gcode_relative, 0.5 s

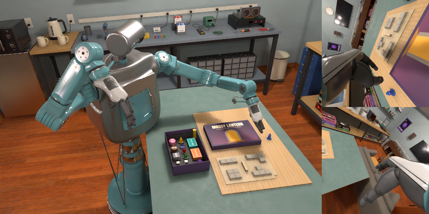R 489 -287 474, 0 0 -100, 100 0 0, 96, tips 15 -12 123, 21 106 124, 4 106 125. L 633 405 106, 27 29 -92, -73 68 0, 13, tips 15 -27 124, 15 -67 125, 6 -43 74. Base. Camera 1107 -616 958, -65 52 -56, 66 75 -6

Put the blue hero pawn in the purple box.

T2 G91 G1 X21.5 Y64.7 Z-21.3 A0.2 B-0.1 C7.1 S13.8
